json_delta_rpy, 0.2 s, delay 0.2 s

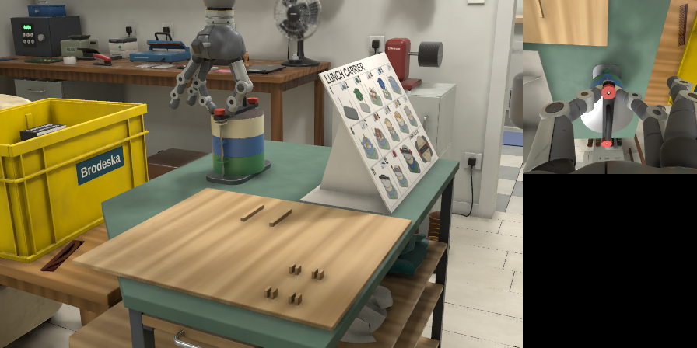R 775 -15 178, 5 -1 -100, 100 2 5, 23, tips 0 -27 175, 30 102 172, 0 20 178, -30 98 175. Base. Camera 59 1044 415, 48 -83 -30, -87 -50 -2

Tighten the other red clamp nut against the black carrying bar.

{"arm": {"position": {"x": 0.3, "y": 0.5, "z": 0.0}, "rotation": {"roll": 0.0, "pitch": 0.0, "yaw": 8.4}, "grip": 0.05, "thumb": {"thumb_x": 0.0, "thumb_y": 10.9, "thumb_z": -1.9}, "index": {"index_x": 0.0, "index_y": 15.7, "index_z": -9.8}, "middle": {"middle_x": 0.0, "middle_y": -16.7, "middle_z": -5.8}, "ring": {"ring_x": 0.0, "ring_y": 20.9, "ring_z": -13.0}}}
